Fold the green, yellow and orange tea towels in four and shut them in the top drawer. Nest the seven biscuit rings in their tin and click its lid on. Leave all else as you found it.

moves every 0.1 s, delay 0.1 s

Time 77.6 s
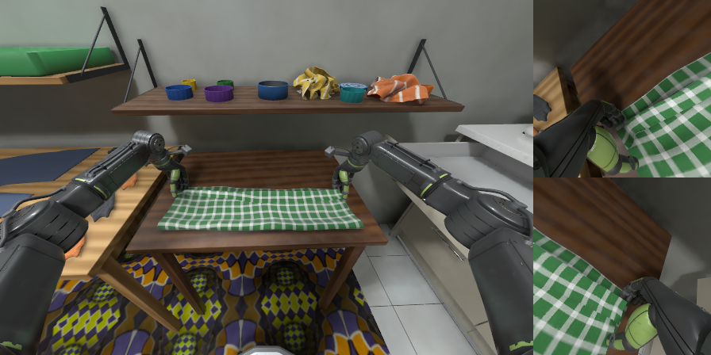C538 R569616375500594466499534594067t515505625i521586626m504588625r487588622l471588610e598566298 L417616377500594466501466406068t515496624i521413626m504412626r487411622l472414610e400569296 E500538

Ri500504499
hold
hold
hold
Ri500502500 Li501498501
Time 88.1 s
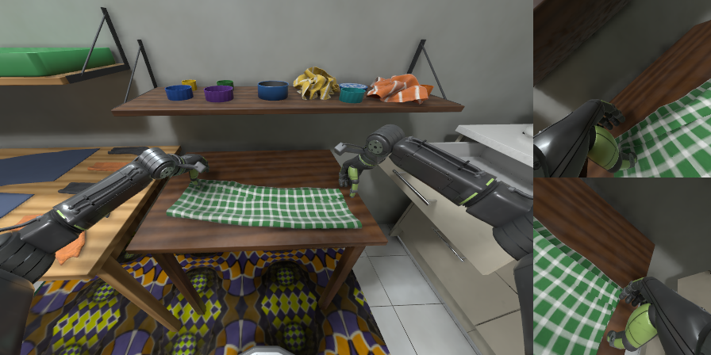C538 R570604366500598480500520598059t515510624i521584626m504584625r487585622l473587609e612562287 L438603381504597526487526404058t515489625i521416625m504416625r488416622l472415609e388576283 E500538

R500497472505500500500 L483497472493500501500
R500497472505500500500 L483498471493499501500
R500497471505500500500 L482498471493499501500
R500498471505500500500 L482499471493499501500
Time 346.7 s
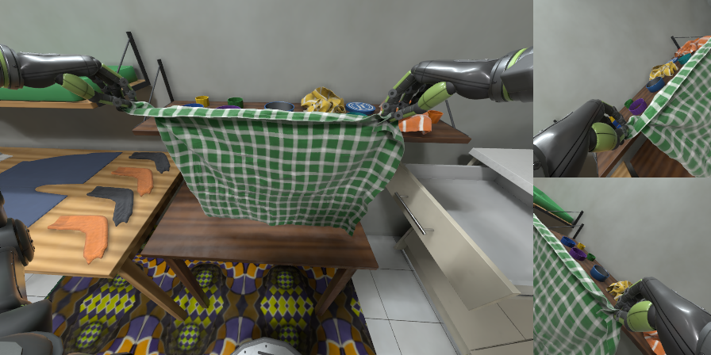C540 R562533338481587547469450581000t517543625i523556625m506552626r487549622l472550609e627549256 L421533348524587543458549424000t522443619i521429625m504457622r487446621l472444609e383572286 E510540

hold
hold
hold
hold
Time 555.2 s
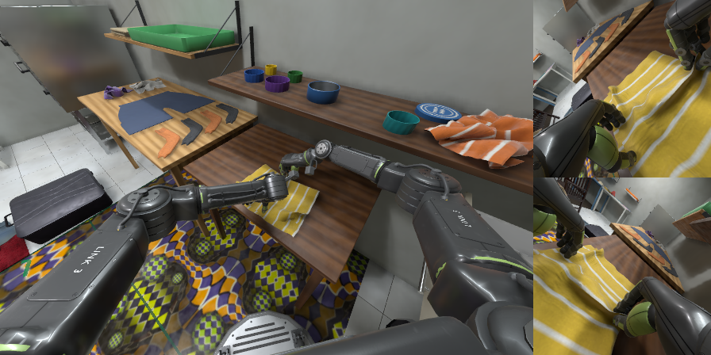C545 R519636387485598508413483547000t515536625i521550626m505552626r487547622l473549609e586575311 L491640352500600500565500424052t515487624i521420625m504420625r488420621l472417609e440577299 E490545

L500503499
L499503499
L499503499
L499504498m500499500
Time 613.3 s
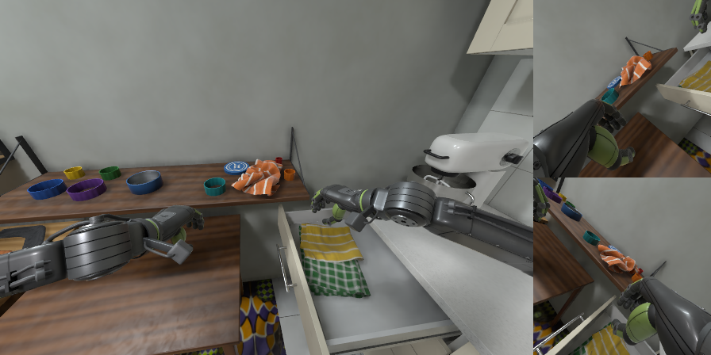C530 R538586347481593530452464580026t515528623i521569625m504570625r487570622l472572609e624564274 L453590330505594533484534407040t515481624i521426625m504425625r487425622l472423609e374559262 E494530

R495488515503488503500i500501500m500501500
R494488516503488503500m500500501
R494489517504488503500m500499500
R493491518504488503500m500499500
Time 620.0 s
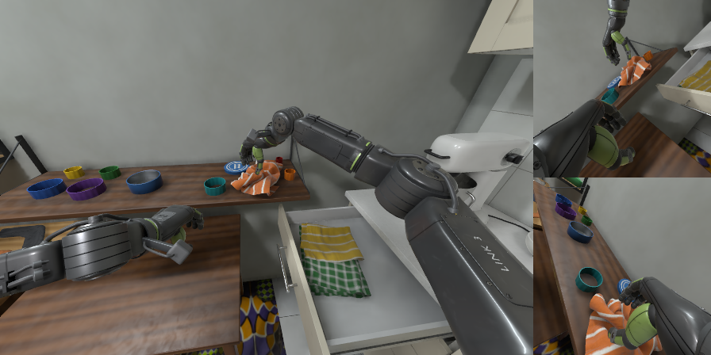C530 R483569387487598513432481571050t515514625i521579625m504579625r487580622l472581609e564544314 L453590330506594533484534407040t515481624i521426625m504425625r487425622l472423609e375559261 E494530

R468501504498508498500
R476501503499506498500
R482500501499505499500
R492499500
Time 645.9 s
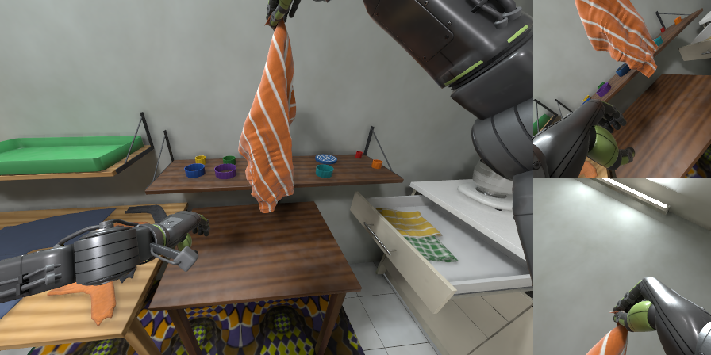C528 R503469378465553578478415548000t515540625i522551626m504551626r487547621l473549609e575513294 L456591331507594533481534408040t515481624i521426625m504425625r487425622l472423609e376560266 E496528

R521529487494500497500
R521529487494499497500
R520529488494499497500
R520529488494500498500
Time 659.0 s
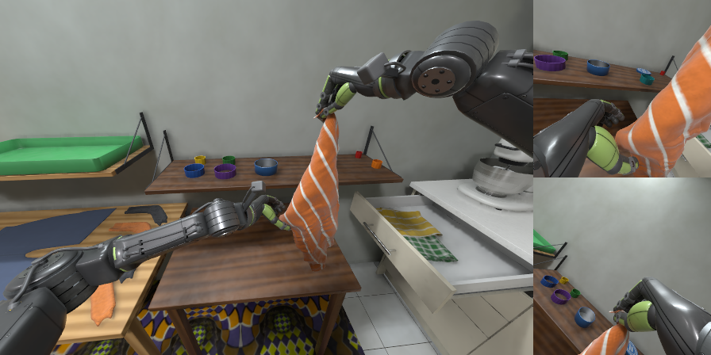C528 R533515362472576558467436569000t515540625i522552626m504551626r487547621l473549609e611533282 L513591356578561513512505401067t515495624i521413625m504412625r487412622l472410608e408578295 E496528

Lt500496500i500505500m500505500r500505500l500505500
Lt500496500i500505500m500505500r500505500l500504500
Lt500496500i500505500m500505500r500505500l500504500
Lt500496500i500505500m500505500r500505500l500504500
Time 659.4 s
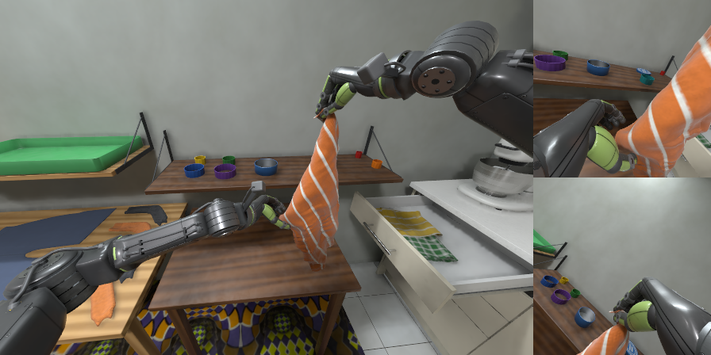C528 R533515362472576558467436569000t515540625i522552626m504551626r487547621l473549609e611533282 L513591356578561513512505401055t515489624i521421625m504419625r487419622l472420609e408578295 E496528

Lt500496500i500505500m500505500r500505500l500504500
Lt500496500i500505500m500505500r500505500l500505500
Lt500495500i500505500m500505500r500505500l500505500
Lt500495500i500504500m500505500r500505500l500505500
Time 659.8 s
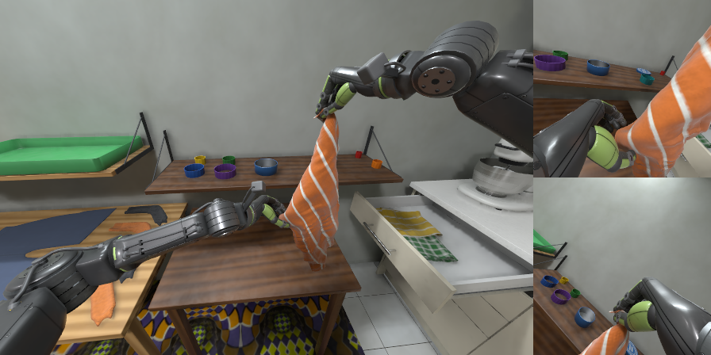C528 R533515362472576558467436569000t515540625i522552626m504551626r487547621l473549609e611533282 L513591356578561513512505401044t515485624i521427625m504425625r487425622l472425609e408578295 E496528

Lt500495500i500504500m500505500r500505500l500505500
Lt500495500i500504500m500505500r500505500l500505500
Lt500495500i500504500m500505500r500505500l501505500
Lt500495500i500504500m500505500r500505500l501506500
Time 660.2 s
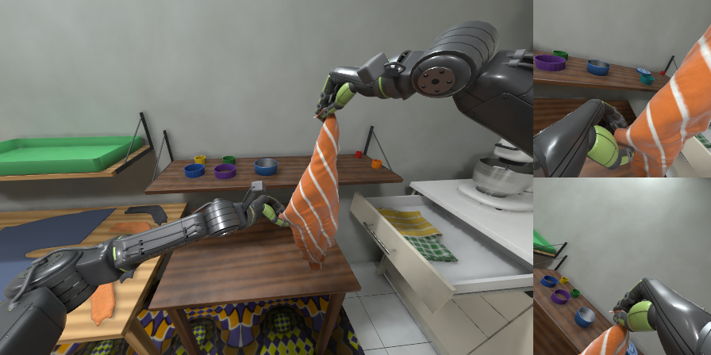C528 R533515362472576558467436569000t515540625i522552626m504551626r487547621l473549609e611533282 L513591356578561513512505401032t515479624i521432625m504431625r487431622l472431609e408578295 E496528

Lt500495500i500505500m500505500r500505500l500506500
Lt500495500i500505500m500505500r500505500l500505500
Lt500495500i500505500m500505500r500506500l500505500
Lt500495500i500505500m500505500r500506500l500506500
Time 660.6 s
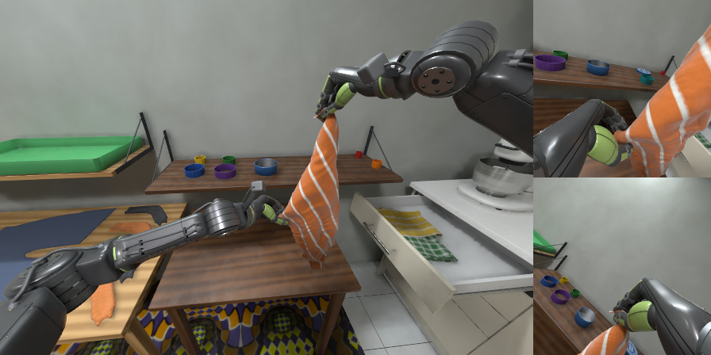C528 R533515362472576558467436569000t515540625i522552626m504551626r487547621l473549609e611533282 L513591356578561513512505401020t515473625i521438625m504438625r487438622l472439609e408578295 E496528

Lt500495500i500505500m500505500r500506500l500506500
Lt500495500i500505500m500505500r500506500l500506500
Lt500494500i500505500m500505500r500506500l500506500
Lt500494500i500505500m500505500r500506500l500505500
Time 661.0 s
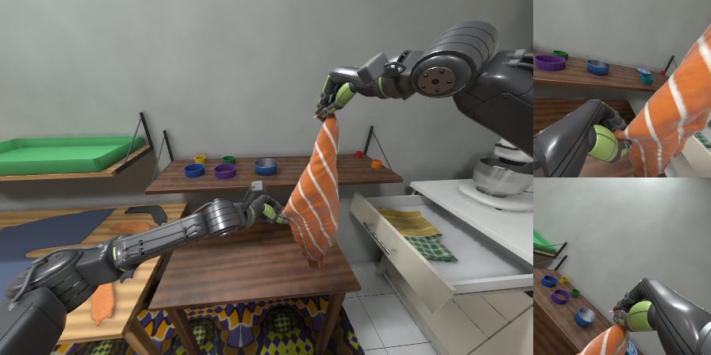C528 R533515362472576558467436569000t515540625i522552626m504551626r487547621l473549609e611533282 L513591356578561513512505401008t515467625i521444626m504444625r487445622l472446610e408578295 E496528

Lt500494500i500506500m500505500r500506500
Lt500493500i500506499m500505500
Lt500492499i500506498m500506499
Lt500489497i499506498m500503499
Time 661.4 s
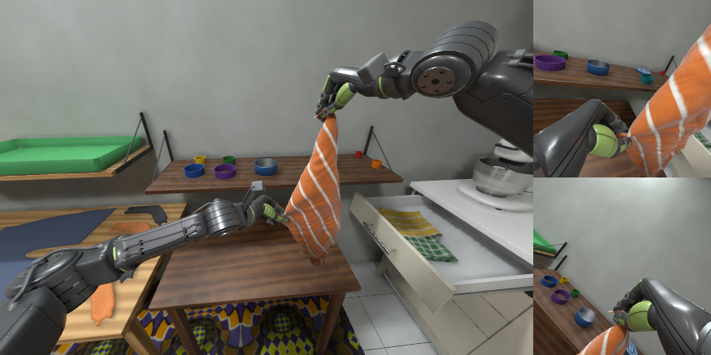C528 R533515362472576558467436569000t515540625i522552626m504551626r487547621l473549609e611533282 L513591356578561513512505401000t515464626i521449626m504449626r487452622l472451610e408578295 E496528

Lt502477491i498513495m500506497
Lt504466484i498519491m501509495
Lt505463481i498521490m501510494
hold
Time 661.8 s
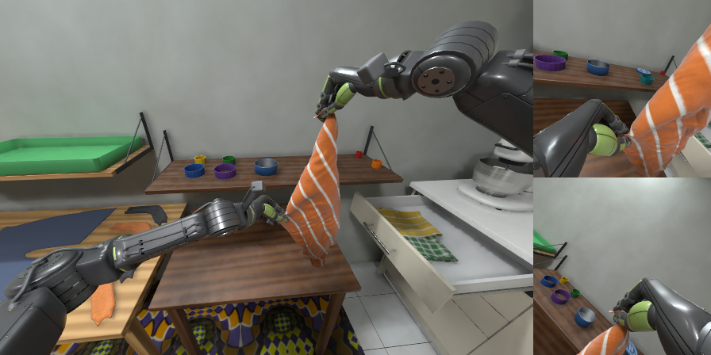C528 R533515362472576558467436569000t515540625i522552626m504551626r487547621l473549609e611533282 L513591356578561513512505401000t514462626i520449626m504451626r487453622l472451610e408578295 E496528

hold
hold
Lm501509495
hold
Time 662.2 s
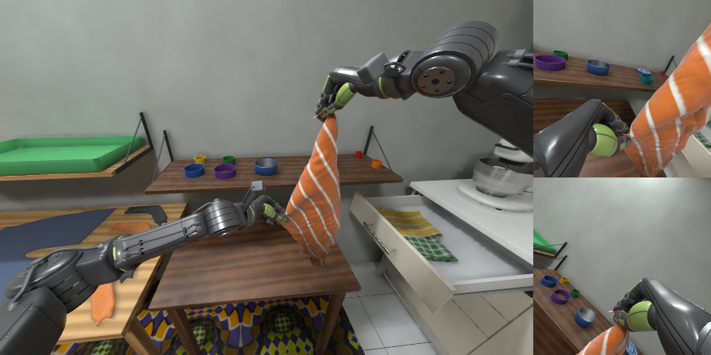C528 R533515362472576558467436569000t515540625i522552626m504551626r487547621l473549609e611533282 L513591356578561513512505401000t515461625i522448626m504451626r487453622l472451610e408578295 E496528

hold
hold
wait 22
R499501498499500500500 L493497498501500502500
R499504498499501500500 L487494497501499505500
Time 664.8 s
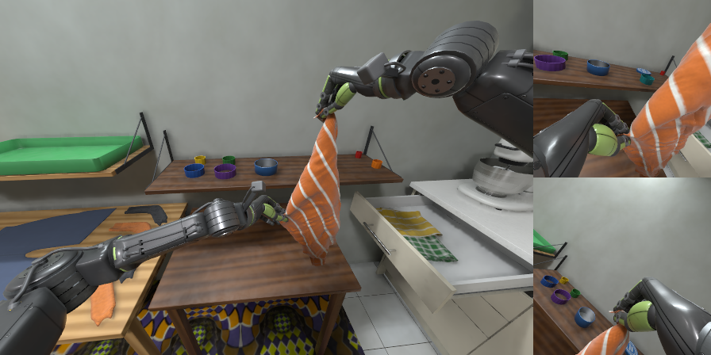C528 R533515362472577558467436569000t515540625i522552626m504551626r487547621l473549609e611533282 L513591356578561513512505401000t515461625i522448626m504451626r487453622l472451610e408578295 E496528

R498508497498502499500 L480491496501499507500
R498510496 L475489496501500509500
R498511496497501498500 L471488496501500511500e483476494
R499512496497502498500e500499499 L469488495502500511500
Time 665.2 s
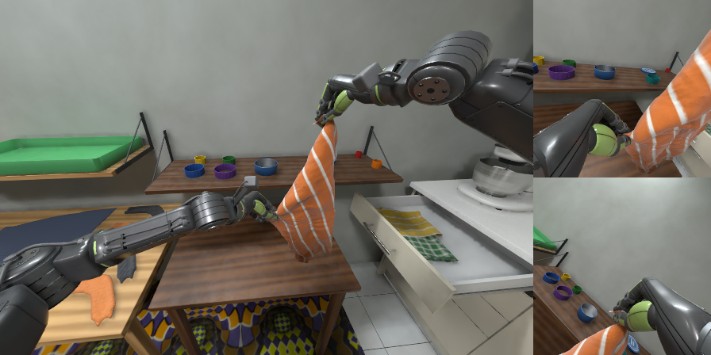C528 R533519361474578557468438571000t515540625i522552626m504551626r487547621l473549609e612533282 L504587355570570515513508401000t515461625i522448626m504451626r487453622l472451610e404573293 E496528

R498513496497502499500 L469486495502500511500
R499513495497502499500 L470486495502500512500
R499515496496502499500 L471485496502500512500
R499515496496503499500 L472484496502500512500
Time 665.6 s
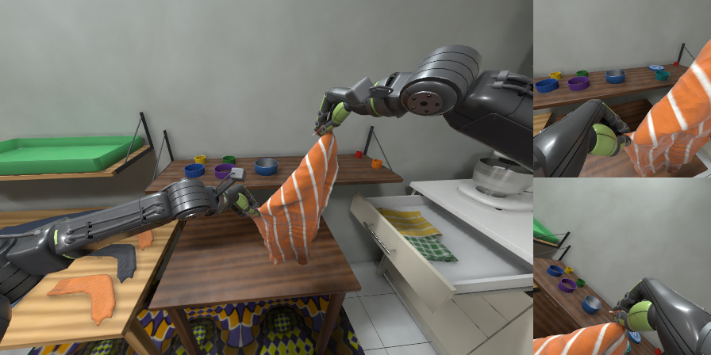C528 R533525360477581554469442575000t515540625i522552626m504551626r487547621l473549609e612534281 L492583353559579517511513401000t515461625i522448626m504451626r487453622l472451610e396564290 E496528

R498516495497503499500 L474481496502501512500
R498517495497503500500 L475479495503501511500
R499518495496503501500 L476477495503501511500
R499519495495503500500 L477476496504501511500e493479491
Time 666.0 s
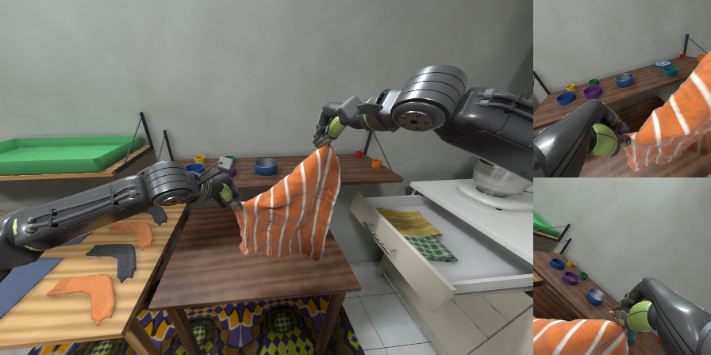C528 R532532358480584550472446579000t515540625i522552626m504551626r487547621l473549609e613535282 L480576352544587520508518402000t515461625i522448626m504451626r487453622l472451610e392557286 E496528

R499519494495503500500 L479474496504501511500e495479492
R499519494495503501500 L479474496504501511500
R499520494495504501500 L479474496504501511500
R498519495496504501500 L480475496504501511500
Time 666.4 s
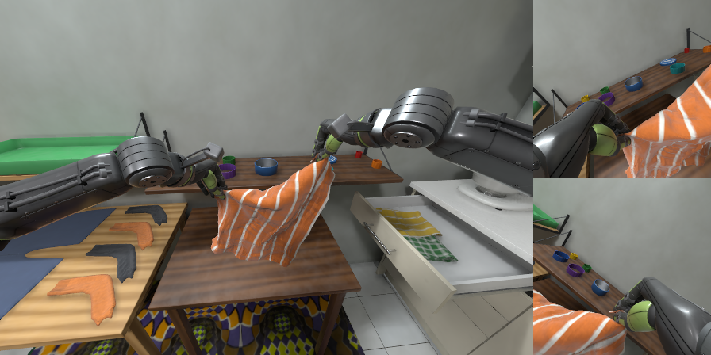C528 R532543356481588544477452585000t515540625i522552626m504551626r487547621l473549609e613537282 L469564351527593525503525403000t515461625i522448626m504451626r487453622l472451610e389549282 E496528

R498518495496503501500e500502501 L481476496503501511500
R499516495496503500500e500501501 L483478497503501509500
R499512496497502500500e500501501 L486483497503501507500
R499509497498501500500 L490487497502501506500
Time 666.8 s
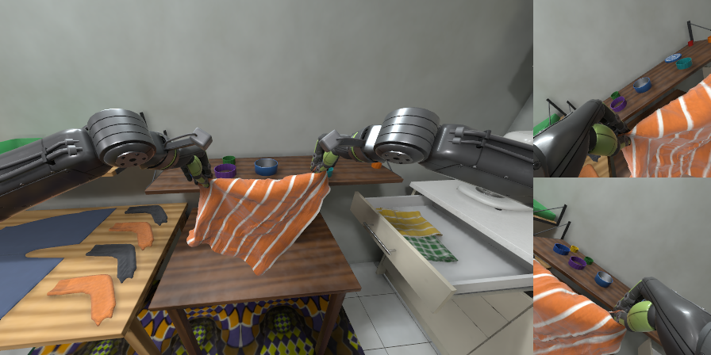C528 R532551354482590540481457588000t515541625i522552626m504551626r487547621l473549609e613538282 L460555350514594530497530405000t515461625i522448626m504451626r487453622l472451610e387543279 E496528

R499505498499501500500 L494493498
R500501498
L500499499t504464482
hold
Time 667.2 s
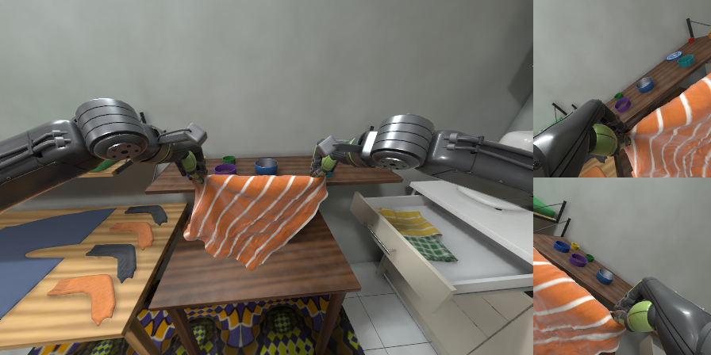C528 R532553354483590539482458589000t515541625i522552626m504551626r487547621l473549609e613539283 L458553349510595530496531405000t515461625i522448626m504451626r487453622l472451610e387542278 E496528

hold
hold
hold
hold
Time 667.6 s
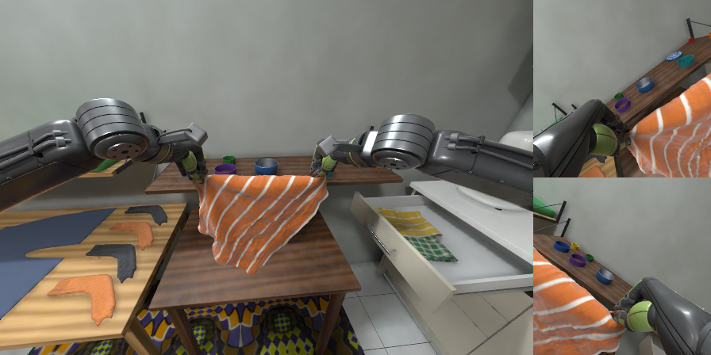C528 R532553354483590539482458589000t515541625i522552626m504551626r487547621l473549609e613539283 L458553349510595530496531405000t515461625i522448626m504451626r487453622l472451610e387542278 E496528

L501499499
hold
hold
hold
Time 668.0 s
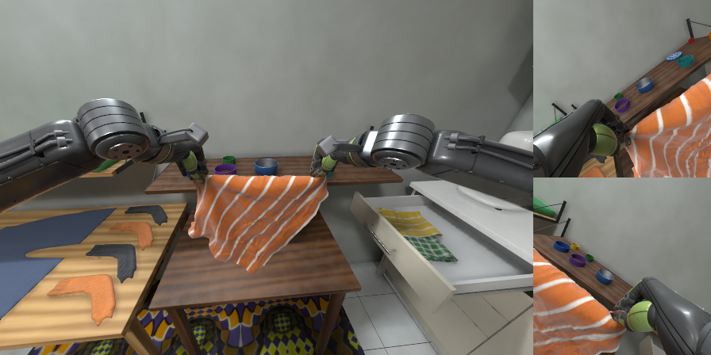C528 R532553354483590539482458589000t515541625i522552626m504551626r487547621l473549609e613539283 L458553350510595530496531405000t515461625i522448626m504451626r487453622l472451610e387542278 E496528

hold
hold
hold
R501498493499500500500 L502503492
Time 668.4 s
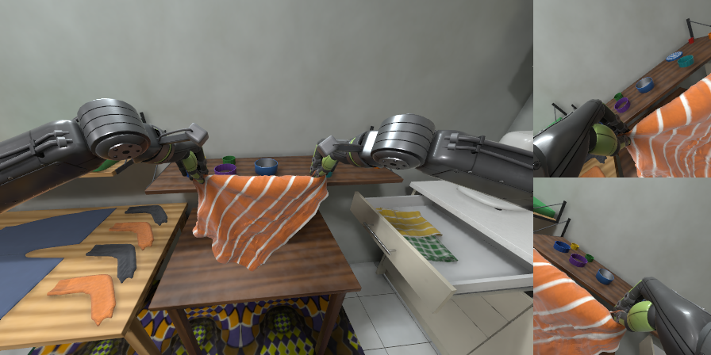C528 R532553354483590539482458589000t515541625i522552626m504551626r487547621l473549609e613539283 L458553350510595530496531405000t515461625i522448626m504451626r487453622l472451610e387542278 E496528

R502498486498500499500 L504507485500499501500
R504498478497500498500 L506511478499499502500
R505499473496501497500 L507514473498499502500
R505498470496501497500 L509517470498499503500
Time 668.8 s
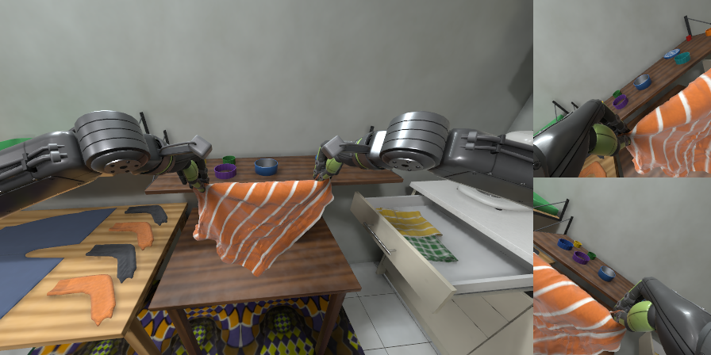C528 R533553347484592536482462590000t515541625i522552626m504551626r487547621l473549609e615538281 L460557343509595530496530405000t515461625i522448626m504451626r487453622l472451610e387542277 E496528

R505498468495501496500 L510518468498499503500e501497500
R506498468495501496500 L510519467498499503500e502496501
R506499468495500496500 L510519467497499503500e503496503
R505499470495500496500 L509518469497499502500
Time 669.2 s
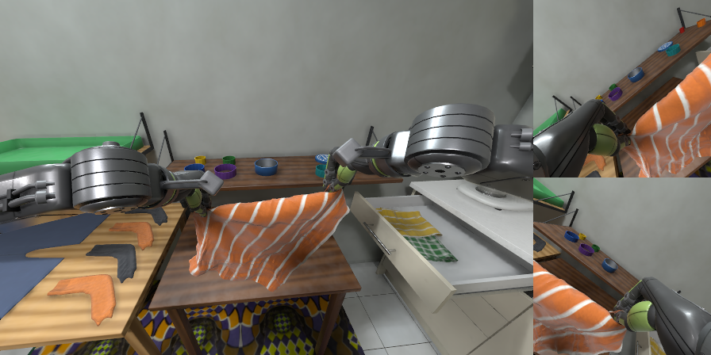C528 R536553334490595530481468593000t515541625i522552626m504551626r487547621l473549609e617537277 L464565330504596527497528404000t515461625i522448626m504451626r487453622l472451610e386541277 E496528

R505499473495501497500 L508515473498499502500
R504498478496501498500 L506512478498499502500
R502498484497500498500e501494494 L504509484
R501499491 L502504491
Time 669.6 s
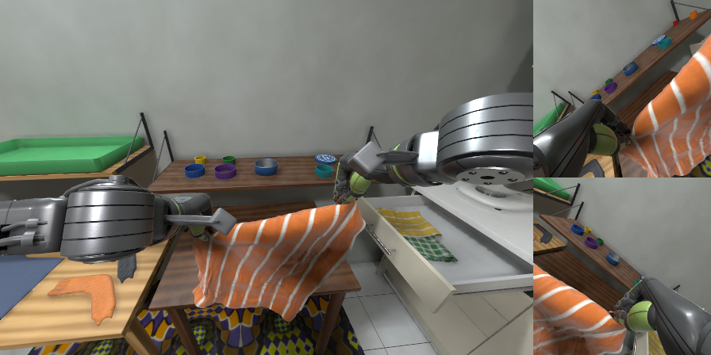C528 R538553324494597525481475595000t515541625i522552626m504551626r487547621l473549609e618535274 L467572319501597525498525403000t515461625i522448626m504451626r487453622l472451610e389540280 E496528

hold
R499499499
L500499499500500501500
hold
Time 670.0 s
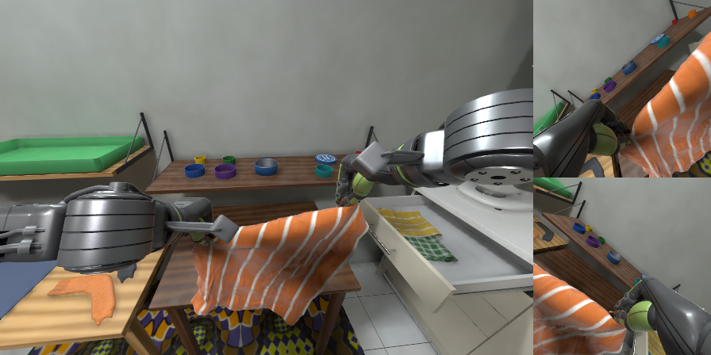C528 R539553323495597524480476595000t515541625i522552626m504551626r487547621l473549609e618534273 L468573318501597524498524403000t515461625i522448626m504451626r487453622l472451610e389540280 E496528

L500499499500500500500
hold
R499500498 L499500499
R499506499e500507501 L499506499e500507500
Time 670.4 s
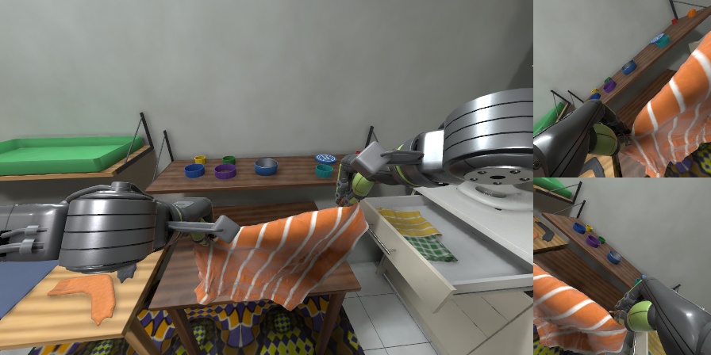C528 R538553323495597523480476595000t515541625i522552626m504551626r487547621l473549609e618534273 L468573318501597524497524403000t515461625i522448626m504451626r487453622l472451610e390540281 E496528

R500514499e500515501 L499514499e500515500
R500520499e501521500 L500521498e500520500
R500524499e501523500 L500525498e500523501
R500521498e500521500 L500521498e500522500
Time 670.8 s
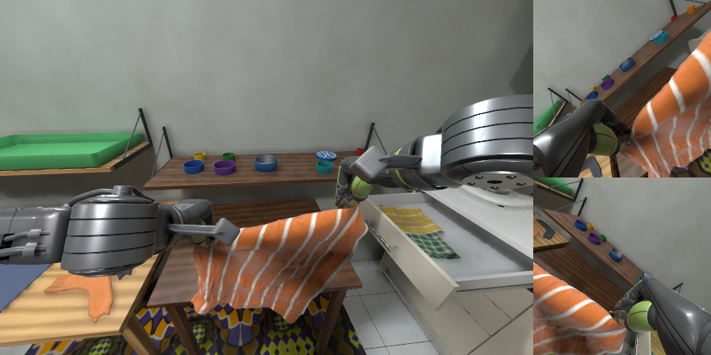C528 R538554323495597523480476595000t515541625i522552626m504551626r487547621l473549609e619533273 L468574318501597524498524403000t515461625i522448626m504451626r487453622l472451610e390539281 E496528

R500519499e500521500 L499519499e500521500
R499519499e500521501 L499519499e500521500
R499520499e500521501 L499520499e500521500
R500518499e500520500 L500518499e500520500
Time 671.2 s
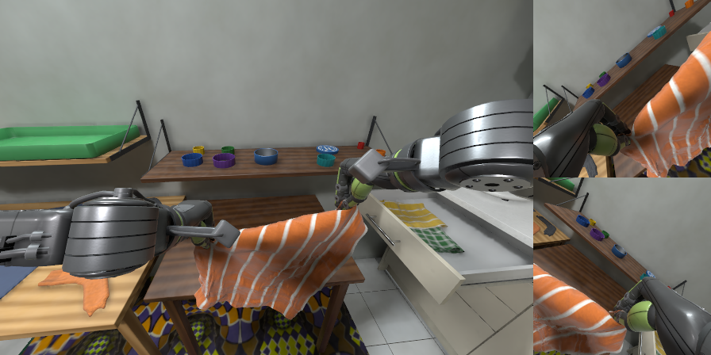C528 R538555323495597523480476595000t515541625i522552626m504551626r487547621l473549609e619535273 L468575318501597524497524403000t515461625i522448626m504451626r487453622l472451610e390541281 E496528

R500519499e500520500 L500519499e500520500
R500516499e499519500 L500516499e500518500
R499510499e499514500 L499510499e500514499
R499502498
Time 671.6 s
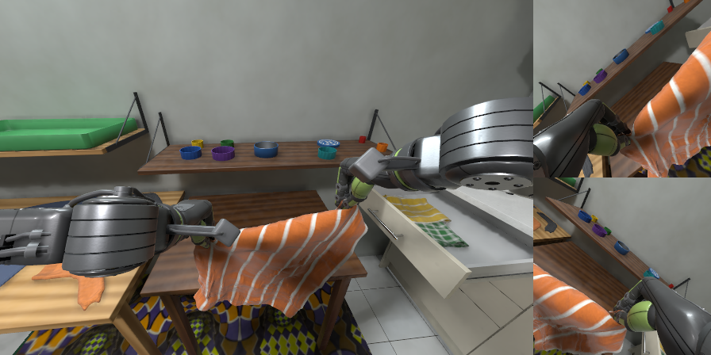C528 R539554323495597523480476595000t515541625i522552626m504551626r487547621l473549609e619534273 L468574318501597524497524403000t515461625i522448626m504451626r487453622l472451610e390540281 E496528

hold
hold
R500500499 L500500499
hold
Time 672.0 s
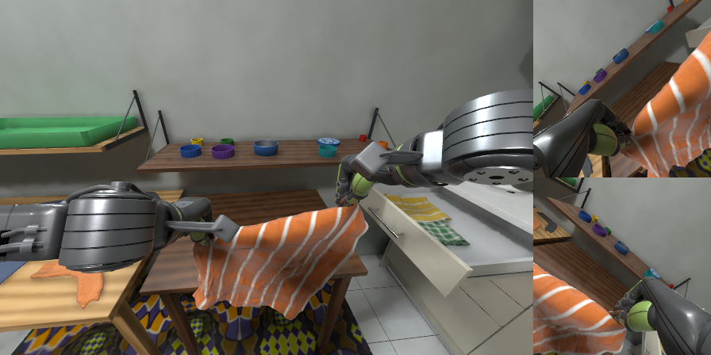C528 R538553323495597524480476595000t515541625i522552626m504551626r487547621l473549609e618534273 L468573318501597524497524403000t515461625i522448626m504451626r487453622l472451610e390540281 E496528

hold
R499506499 L500506499
R499513500 L500513499
R500521500499500500500 L500521500499500500500
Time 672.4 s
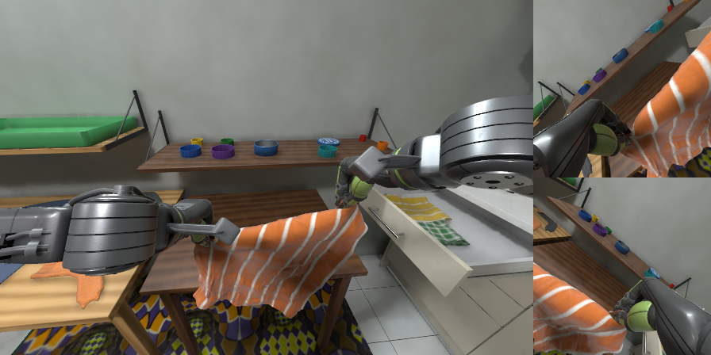C528 R538555323495597523480476595000t515541625i522552626m504551626r487547621l473549609e619535273 L468575318501597524498524403000t515461625i522448626m504451626r487453622l472451610e390541281 E496528

R500526501 L499526501498500500500
R500530502499500499500 L499530502
R499531503499500499500 L499531502499500500500
R499531506 L499530503499499500500e502516504
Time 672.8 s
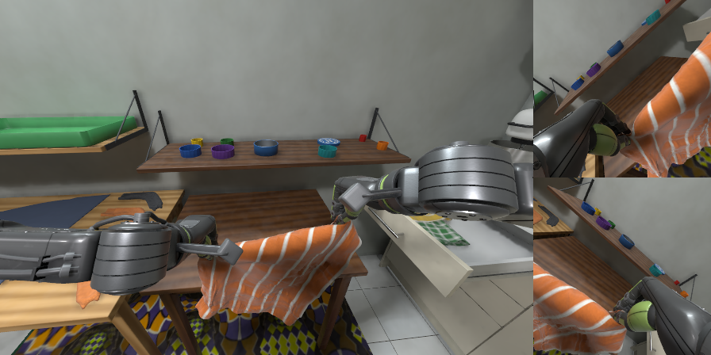C528 R538567324496597522480478595000t515541625i522552626m504551626r487547621l473549609e620539274 L468587319501598522498522403000t515461625i522448626m504451626r487453622l472451610e389547283 E496528

R499530511500499500500 L500527505500499500500e503513504
R499528515502498500500 L500524508501499500500
R499526519503498501500 L499521510502498500500
R499525520503498501500e501511503 L499519510
